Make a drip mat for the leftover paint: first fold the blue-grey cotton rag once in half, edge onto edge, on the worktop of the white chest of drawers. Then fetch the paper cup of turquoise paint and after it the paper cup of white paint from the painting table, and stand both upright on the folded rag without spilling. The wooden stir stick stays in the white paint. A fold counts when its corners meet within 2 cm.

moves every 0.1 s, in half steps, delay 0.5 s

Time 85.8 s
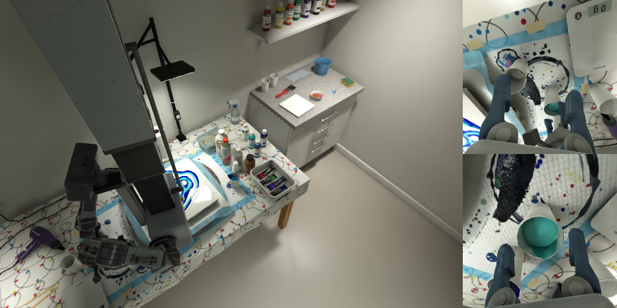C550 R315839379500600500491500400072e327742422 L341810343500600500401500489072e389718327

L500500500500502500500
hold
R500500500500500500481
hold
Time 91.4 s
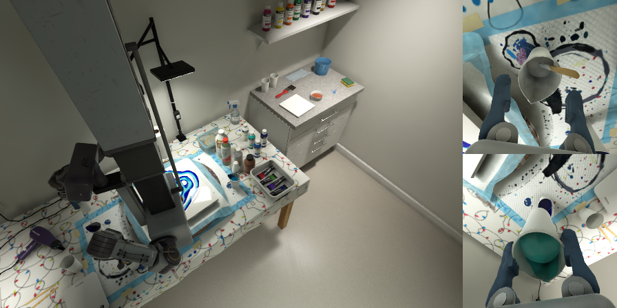C550 R299778411500600500515500401056e351715446 L351836364500600500401500489072e373728338

hold
hold
hold
L500500500500500500478
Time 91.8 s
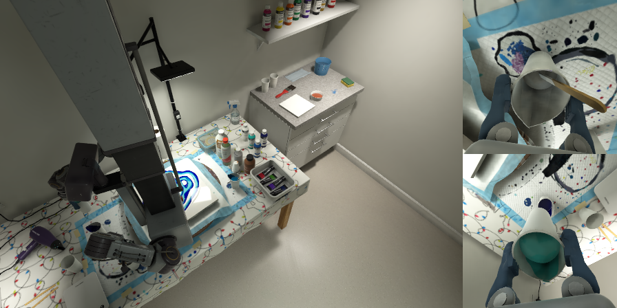C550 R299778411500600500515500401056e351715446 L352846364500600500401500489072e366736340

hold
hold
hold
hold
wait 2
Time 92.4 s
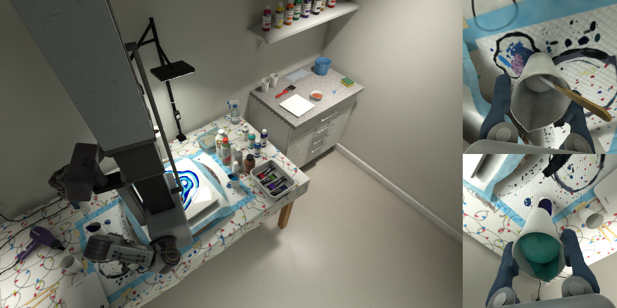C550 R299778411500600500515500401056e351715446 L352847363500600500401500489072e365738339

hold
hold
hold
L500500500500500500496
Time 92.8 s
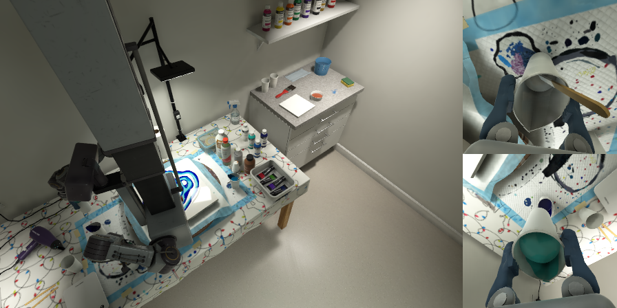C550 R299778411500600500515500401056e351715446 L352847363500600500401500489059e365738339

hold
hold
hold
hold
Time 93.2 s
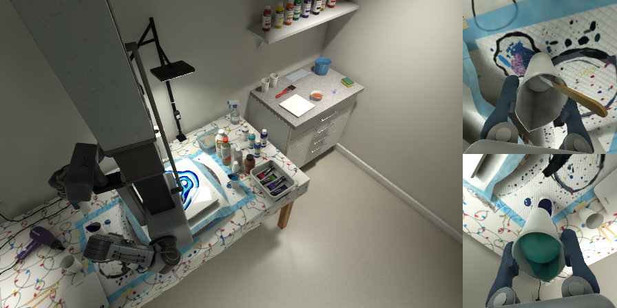C550 R299778411500600500515500401056e351715446 L352847363500600500401500489053e365738339

hold
L500496500
L500488500
L500478500
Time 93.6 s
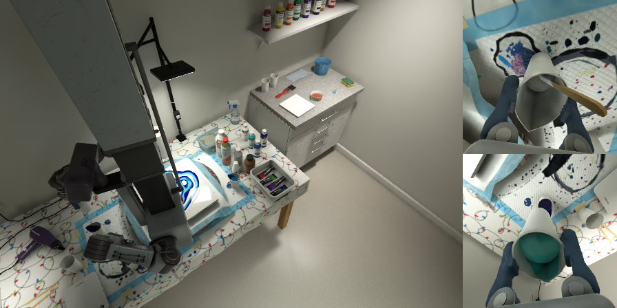C550 R299778411500600500515500401056e351715446 L352847363500600500401500489053e365738339

L500464500500498500500
L498450500500496500500
L498436500500490500500
L500426500500486500500
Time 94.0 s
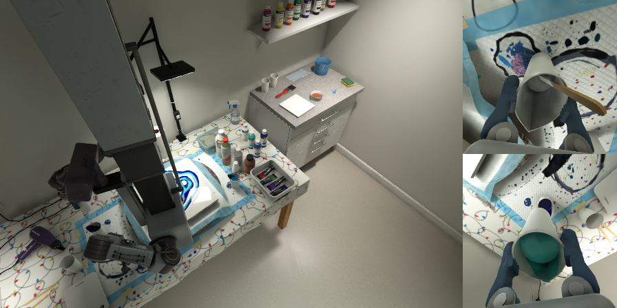C550 R299778411500600500515500401056e351715446 L352847363500600499401500489053e365738339

L500418500500480500500
L498414500500474500500
L496410497500468498500
L495410493500466498500
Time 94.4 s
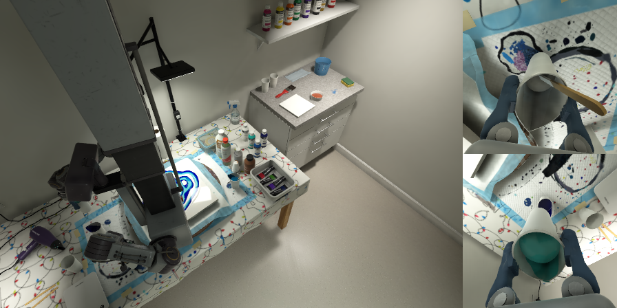C550 R299778411500600500515500401056e351715446 L352841363500600500401500488053e368733338

L492412486500464500500
L487414482500464500500
L482420473500464500500
L476428463500464500500
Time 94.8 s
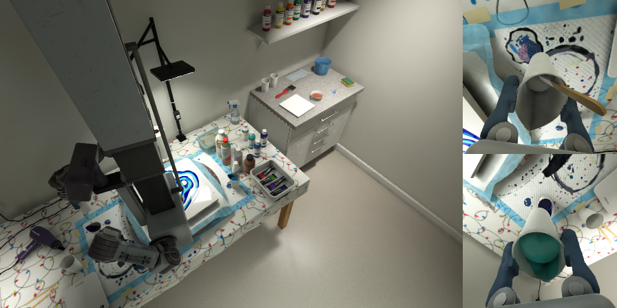C550 R299778411500600500515500401056e351715446 L352826363499600500403499477053e378724334

L471436454500464500500
L469442446500464500500
L464444439500466500500
L461446434500466500500
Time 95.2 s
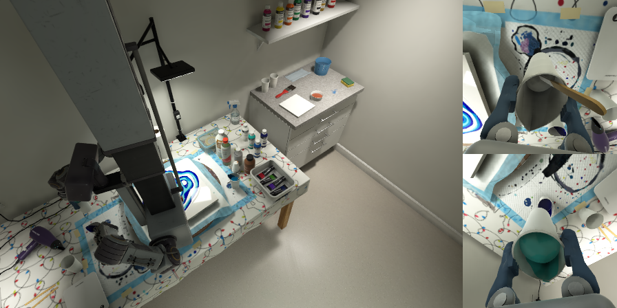C550 R299778411500600500515500401056e351715446 L350810361500600500410500456053e388717330

L457446430500464500500
L457448430498464500500
L457450430498466500500
L461452434498468502500
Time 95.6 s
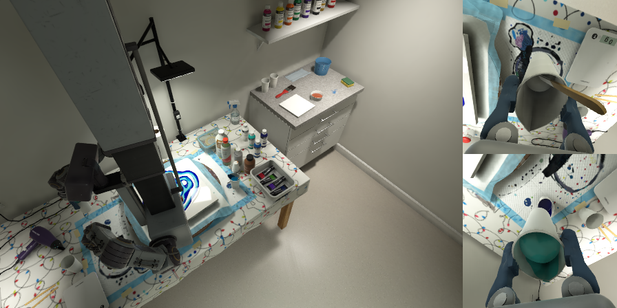C550 R299778411500600500515500401056e351715446 L346798353500600500423500437053e395715326

L465460443498474502500
L473468455498478502500
L481480470500486500500
L489488484500492500500
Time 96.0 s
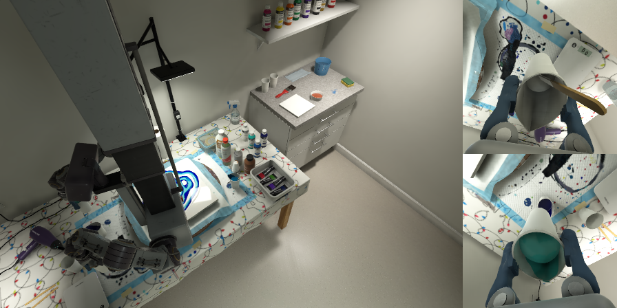C550 R299778411500600500515500401056e351715446 L338788341500600501439501421053e397714325

L495494493
L498498498
hold
hold
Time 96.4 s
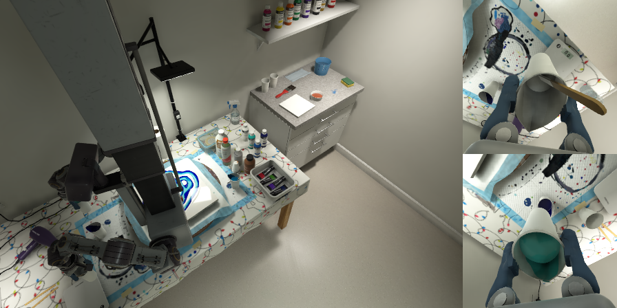C550 R299778411500600500515500401056e351715446 L332780330500600500453500412053e395715327

B498500499
B494498498
B489497496
B483495494
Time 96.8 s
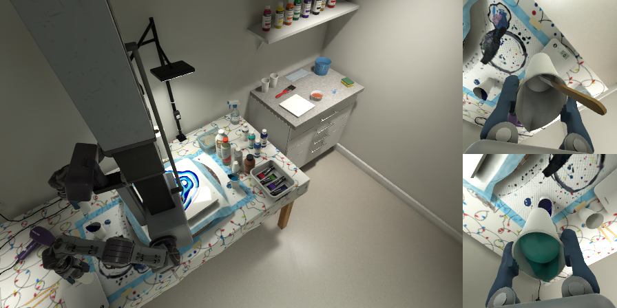C550 R299778411500600500515500401056e351715446 L331778328500600500457500410053e394715327

B477494491
B471492489
B465491487
B460489486
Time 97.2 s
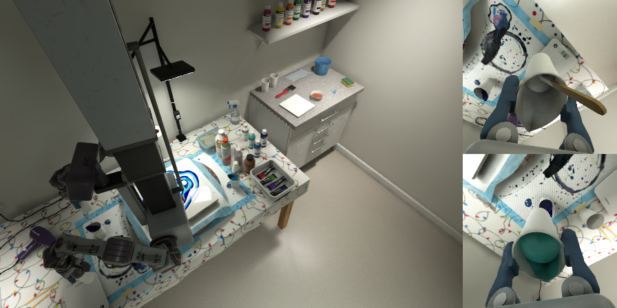C550 R301778412500600500515500401056e352715446 L332778329500600500456500410053e395715328

B455488484
B451487482
B447487480
B444486479
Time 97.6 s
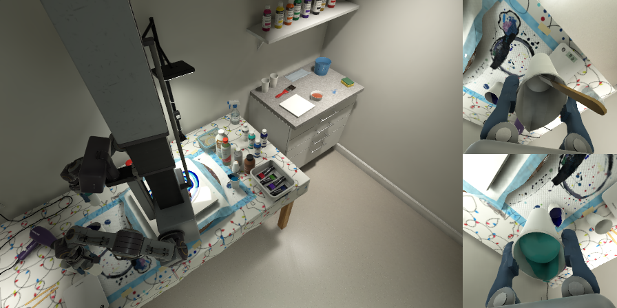C550 R310778422500600500512500401056e361715454 L339778338500600500454500411053e401715334

B440485478
B437484476
B435483475
B433482475
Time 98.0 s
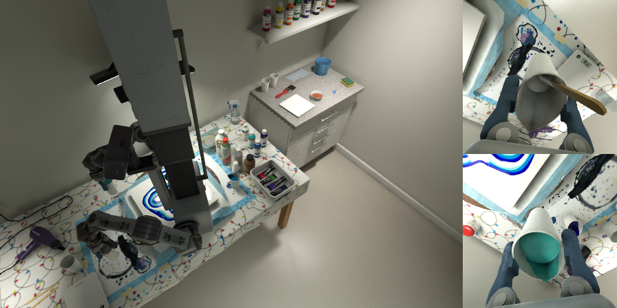C550 R329778440500600500507500400056e380715467 L354778354500600500449500414053e415715346

B431482475
B430483474
B430483474
B430482474
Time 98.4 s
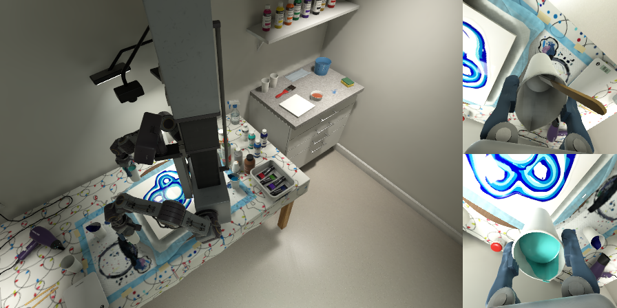C550 R356778461500600500499500400056e408715484 L374778374500600500443500418053e434715361

B431482475
B432483475
B434483475
B436484476
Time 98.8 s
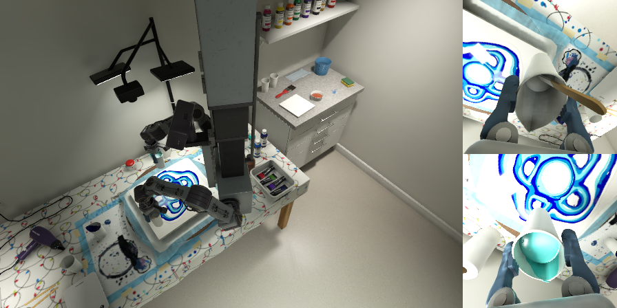C550 R387778482500600500492500400056e441715502 L399778394500600500437500423053e457715377

B439484477
B442485479
L498498500 B445486480
B449487481
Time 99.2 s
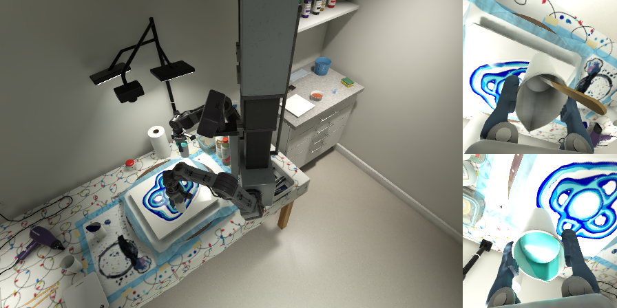C550 R420778501500600500484500401056e475715517 L425778413500600500431500428053e482715391

B454488483
B459489485
B463490486
B468492488
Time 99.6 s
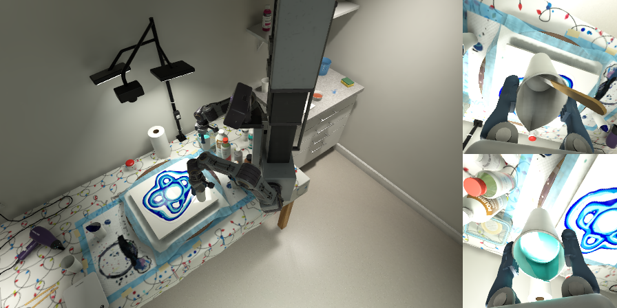C550 R450778516500600500477500403056e507715528 L449778427500600500426500433053e504715402

B474493490
B481494493
B486496495
B492498497
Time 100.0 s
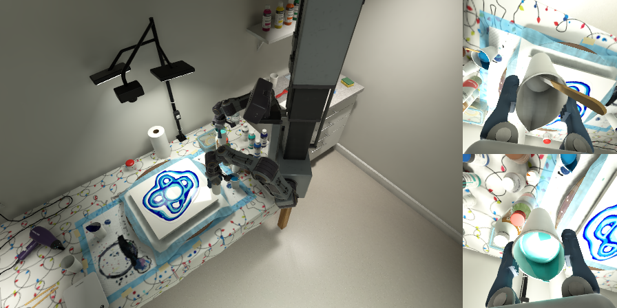C550 R473778525500600500472500404056e532715534 L467778437500600500423500437053e522715409

B497499499
B499496499
B498491497
B495485494
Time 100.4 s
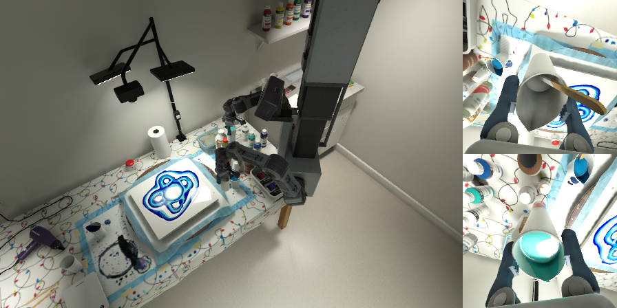C550 R486778530500600500469500405056e546715538 L477778442500600500421500439053e533715413

B493479492
B492473490
B490468488
B488464486
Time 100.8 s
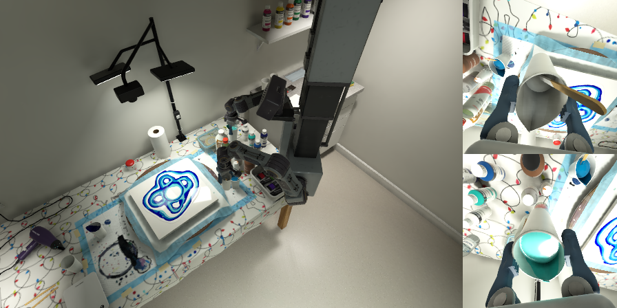C550 R488778531500600500469500405056e549715539 L478778443500600500421500439053e535715414

B487459485
B486454483
B484450481
B483447480
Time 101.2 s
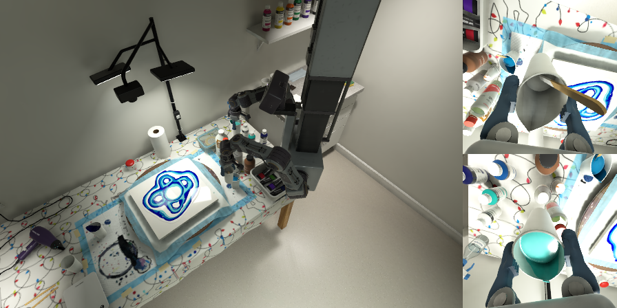C550 R494778544500600500466500406056e554715548 L482778456500600500419500441053e537715423

B482443479
B481440477
B480437476
B479435476
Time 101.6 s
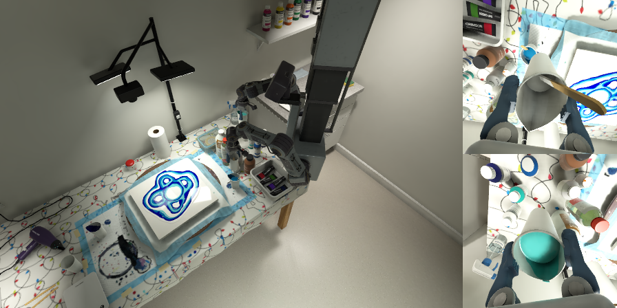C550 R506778566500600500462500408056e565715566 L489778479500600500416500445053e543715442

B479434475
B478433474
B478431474
B478431474
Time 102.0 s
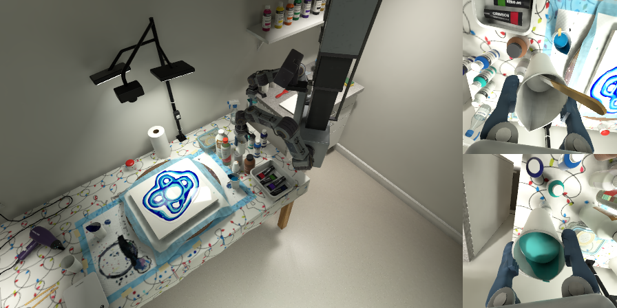C550 R524778595500600500456500410056e583715591 L502778509500600500413500451053e552715469

B478431474
B478432475
B478433475
B479435475
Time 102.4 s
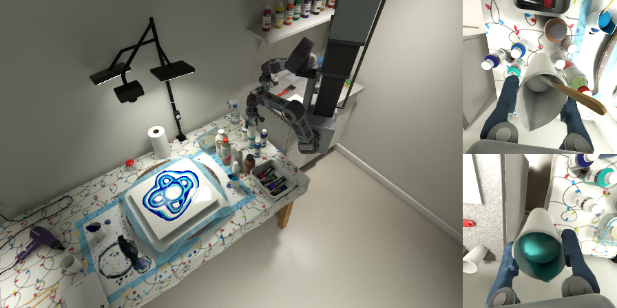C550 R547778627500600500449500414056e605715618 L518778543500600500409500458053e565715499

B480437476
B481439478
B482442479
B483445479
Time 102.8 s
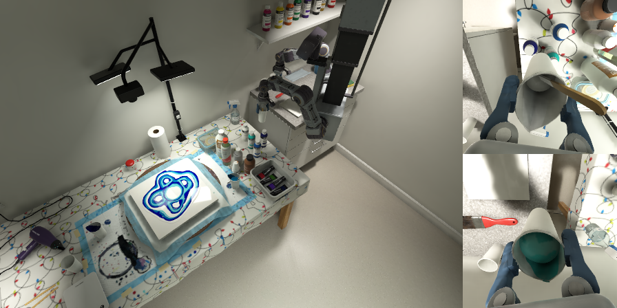C550 R573778658500600500442500418056e631715644 L538778577500600500406500466053e581715529

B484449480
B483454482
B482459484
B483464486
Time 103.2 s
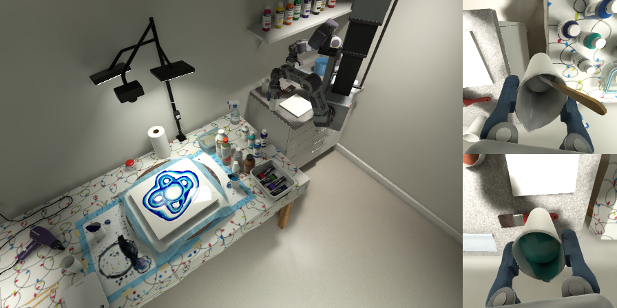C550 R599778685500600500436500423056e656715667 L558778606500600500404500472053e598715555

B486469488
B489474490
B491478492
B493483493
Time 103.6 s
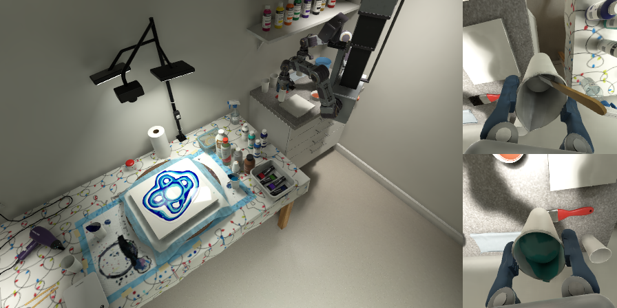C550 R621778704500600500432500427056e678715684 L576778628500600500402500478053e613715576

B496489495
B498495498
hold
hold
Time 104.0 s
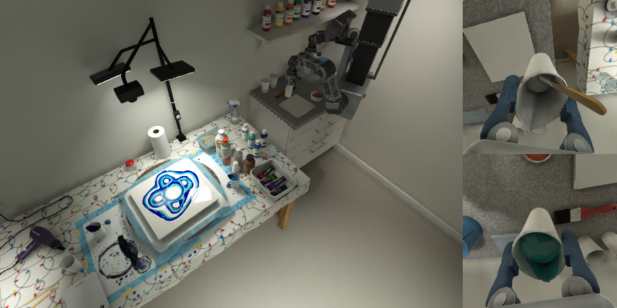C550 R637778714500600500429500429056e694715692 L589778640500600500402500482053e625715587

hold
hold
R500500502
R501502508
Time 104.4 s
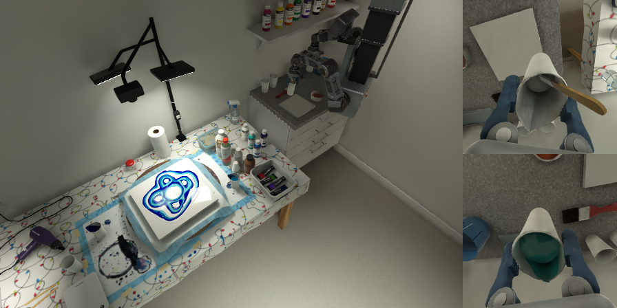C550 R642778717500600500429500430056e700715696 L593778643500600500402500483053e629715591

R501508518
R502518537
R501528555
R502536573
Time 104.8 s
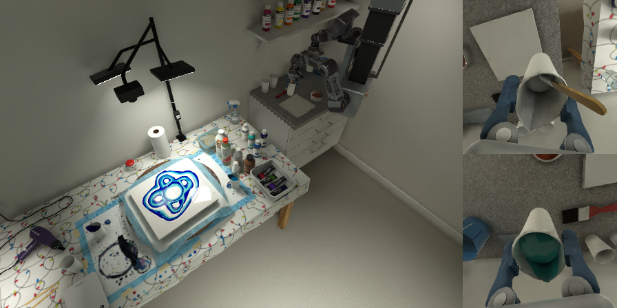C550 R641778717500600500429500430056e699715696 L592778643500600500402500483053e629715591

R502540585
R502544592
R502544592
R502546592
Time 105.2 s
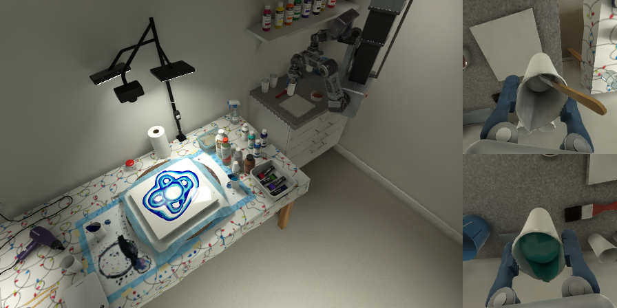C550 R642781721501600500429500430056e699716697 L593778643500600500402500483053e629715591

R502546592
R502546592
R502546592
R502548585
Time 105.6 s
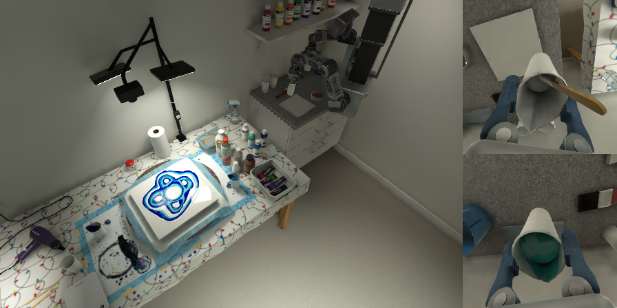C550 R642788737501600499429500430056e694721703 L593778643500600500402500483053e629715591

R501550577
R501552565
R501556551
R500556535
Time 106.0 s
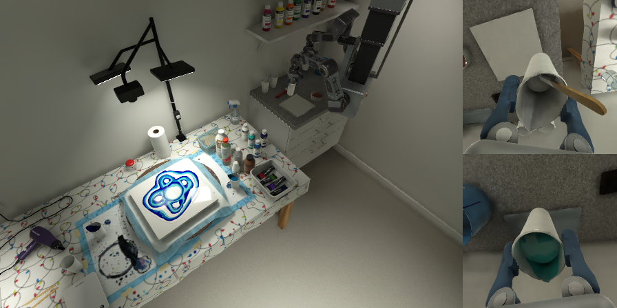C550 R642797753501600499429500430056e688729709 L593778643500600500402500483053e629715591

R501556520
R499548508
R499538504
R500526502
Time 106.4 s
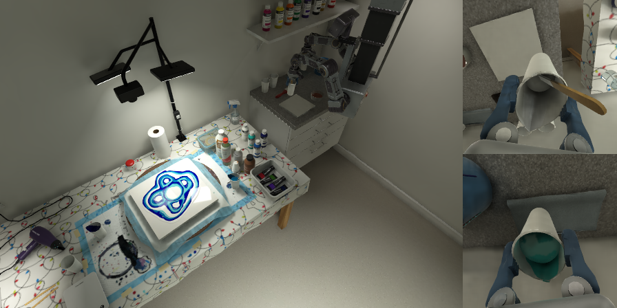C550 R643806766501600499429500430056e683740716 L593778643500600500402500483053e629715591

R500514500
R500506500
R498502500500500500516
hold
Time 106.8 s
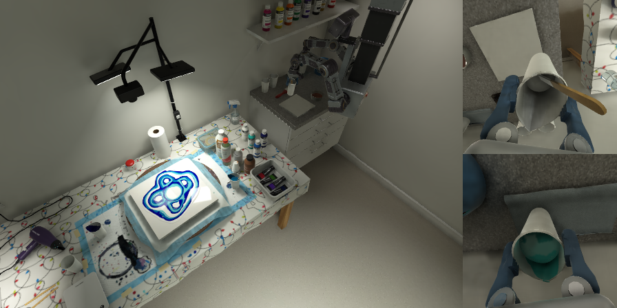C550 R643816770501600500429500430056e681747720 L593778643500600500402500483053e629715591

hold
R500500500
hold
hold
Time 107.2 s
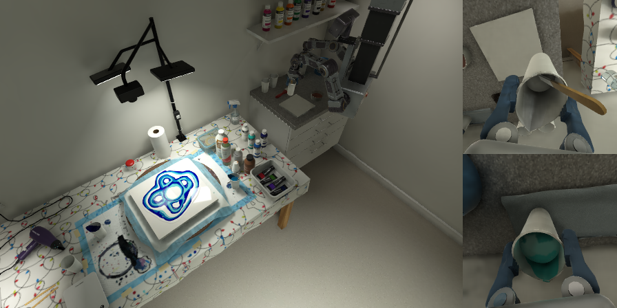C550 R643819770500600500429500430056e681749720 L593778643500600500402500483053e629715591

hold
hold
hold
hold
R500498498
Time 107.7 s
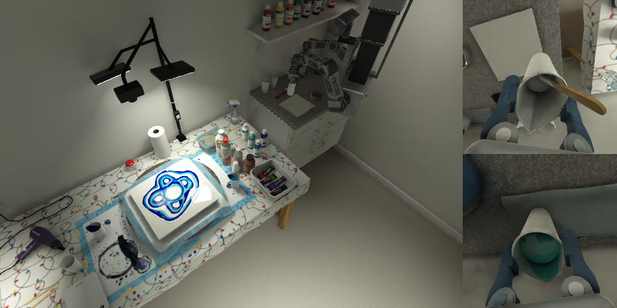C550 R643819770501600500429500430057e681749720 L593778643500600500402500483053e629715591

R505492495
R510480492
R517458485
R522434477
R530414469
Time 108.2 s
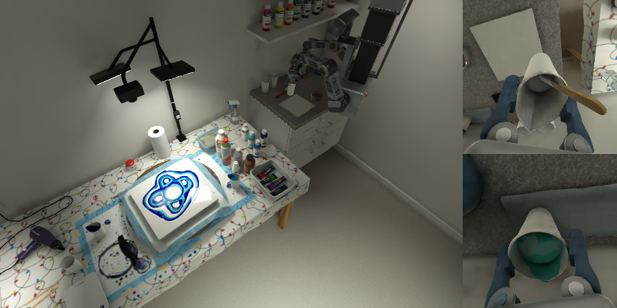C550 R643819770500600500429500430072e681749720 L593778643500600500402500483053e629715591

R531406461
R522414443500498500500
R507428424498494500500
R488448405498492500500
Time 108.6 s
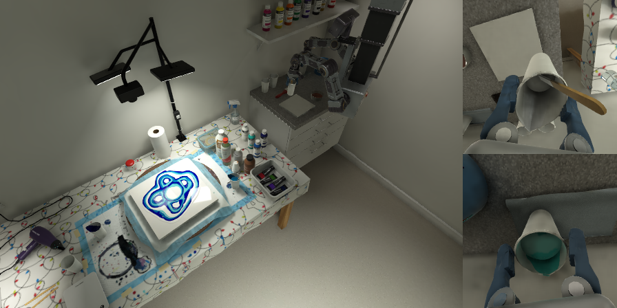C550 R645814768500600500429500430072e683745719 L592778643500600500402500483053e629715591

R474466392498490498500
R465476384498488498500e514468466
R463480382498488498500
R463480384498488500500
